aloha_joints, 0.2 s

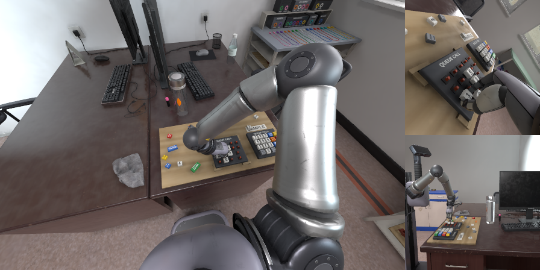R joints 131 18 36 127 103 77 -6, 360 -140 50, 0 0 -100, -1 -100 0, 8, tips 13 26 105, 12 56 106, 5 38 54, -9 35 49. Torso joints 671. Base. Camera 121 -17 573, 56 -13 -82, -22 -97 0
[2.288, 0.317, 0.629, 2.214, 1.801, 1.343, -0.107, 0.10, 0.013, 0.026, 0.105, 0.012, 0.056, 0.106, 0.005, 0.038, 0.054, -0.009, 0.035, 0.049, 0.671, 0.000, 0.000, 0.000]

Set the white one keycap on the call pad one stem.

[2.292, 0.318, 0.632, 2.216, 1.805, 1.345, -0.109, 0.15, 0.013, 0.023, 0.105, 0.012, 0.059, 0.106, 0.005, 0.038, 0.054, -0.009, 0.035, 0.048, 0.671, 0.000, 0.000, 0.000]
